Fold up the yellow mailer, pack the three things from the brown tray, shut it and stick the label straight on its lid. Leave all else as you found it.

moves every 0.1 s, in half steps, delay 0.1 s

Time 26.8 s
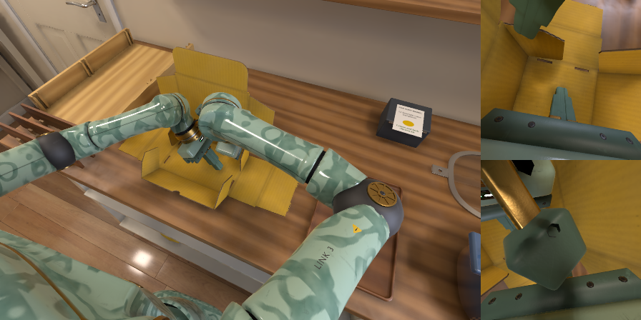C554 R497631357521588543537452579000e542586288 L479650350547586479458501409000e385613341

hold
hold
L481468508500494502510
L459424514500482500515
L447412513502462496500
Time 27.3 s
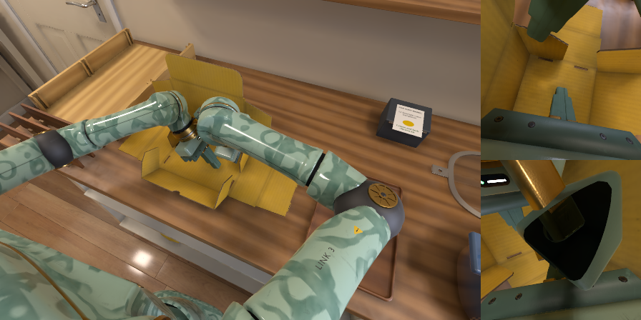C554 R497631356520588543537453580000e542586288 L476643351548586483463502407015e380610343

L444434501501442492512e421490511
L445448495501432490500e424496503
L443452495501430492511e434490502
L444456497499430494500
L442462497497430494513
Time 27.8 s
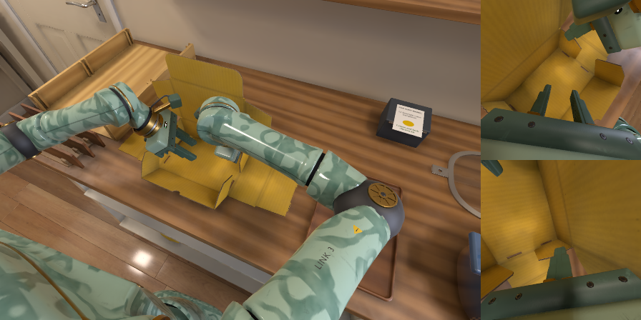C554 R497631356521588543537453580000e542586288 L461628351555583514520504402038e363607345

L438472500496428498500
L432482500490430505512
L428492503487430509500
L426500503483430512512
L426502503481430514500
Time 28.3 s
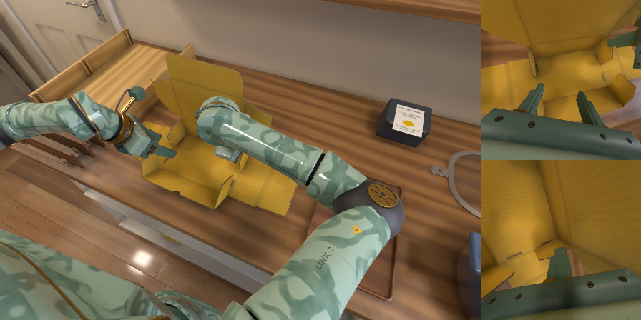C554 R497631356521588543537453580000e542586288 L443624351535586536573499432075e357596348

L430508502485436511491
L454542506502458502500e486508495
L483578508523482490483
L499598506535496485500
L503592506535500485478
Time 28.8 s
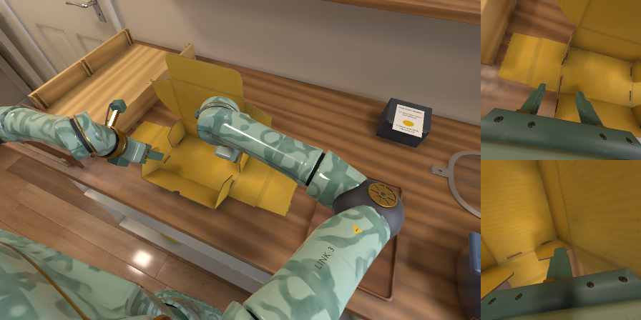C554 R497631356521588542537453580000e542586288 L434638352524582552591499458058e352602345

L507570513523502490500
L512546525
L515520533496500502500
L517502537486500505500
L520496540483500508500
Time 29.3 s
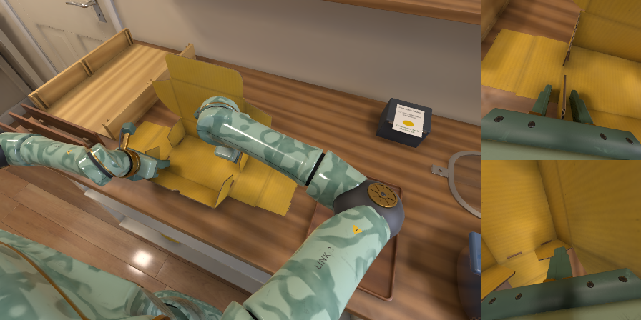C554 R497631356521588543537453580000e542586288 L437648358526578556591500458036e351609342

L522500544483500508500e524472520
L522504548484500505500
L525510554490500505490
L525514550494500503500
L520514540496500502469
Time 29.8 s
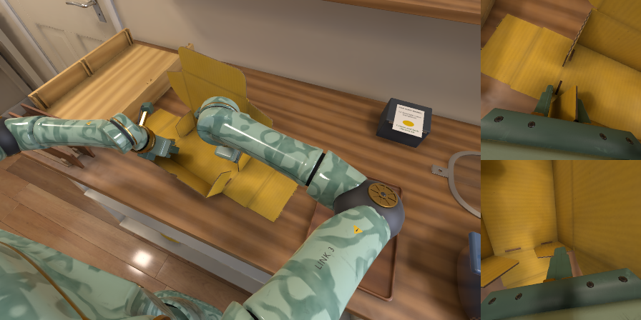C554 R497631357521588543537452580000e542586288 L443649370522586547591500458026e358604346

L510512525
hold
L502514502
hold
hold
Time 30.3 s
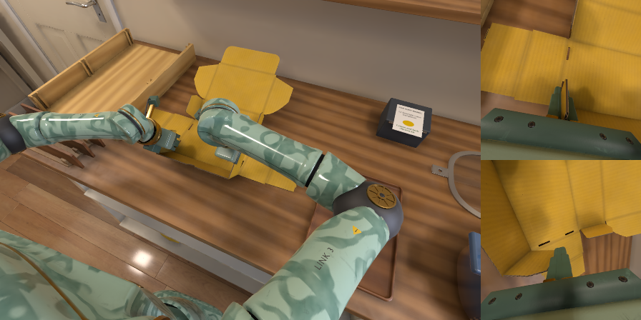C554 R497632356520588542537453580000e542587288 L444648373521586546591500458002e360603346

hold
R484504501491498509500 L502508500
R468508501481496516500 L500504496
R460510502476494520500 L494504482
R460510498476494520500 L489504465
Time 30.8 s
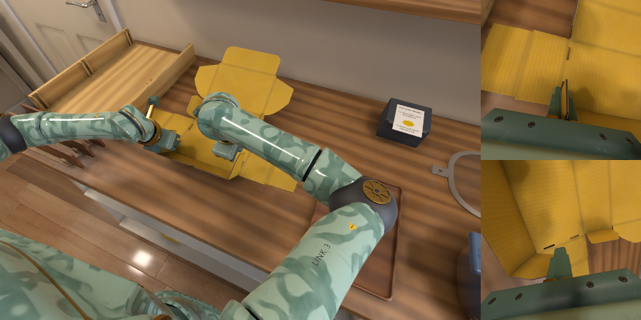C554 R492634357511594533539466585000e540586290 L444648373521586546591500458002e359604346

R462518497478496518500 L479504446
R462532499481496516500 L474504436
R470556503489498509500 L474504438
R480572504494500505500 L481504449
R490564503 L489504467
